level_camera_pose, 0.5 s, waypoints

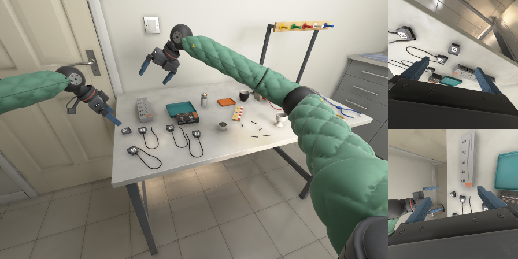R -179 264 759, -63 77 8, 71 52 47, 110. L -346 395 637, 39 88 26, -56 0 83, 110. Camera 494, 0 59 81, 100 0 0
R455566440437577508571552547110 L413599409539588526444500583110

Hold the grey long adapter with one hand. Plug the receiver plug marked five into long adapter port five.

R437573445466590526588521541110
